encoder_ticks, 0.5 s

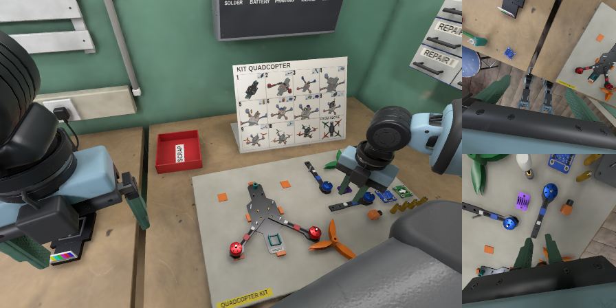R joints 92 91 -85 120 83 -78 99, 347 -460 905, 0 0 -100, -93 -37 0, 26. L joints 109 22 -65 119 -80 112 -82, 359 68 1097, 0 0 -100, 0 -100 0, 110. Torso joints 450. Base. Head -25 43. Camera 163 -35 1370, 66 -31 -68, -42 -91 0
3098,3082,1082,3416,2997,1163,3169,26,3289,2301,1304,3397,1135,3319,1112,110,450,0,0,2048,1764,2538

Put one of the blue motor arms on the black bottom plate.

3064,3110,1084,3340,3008,1204,3434,26,3289,2301,1304,3397,1135,3320,1112,110,450,0,0,2048,1765,2539
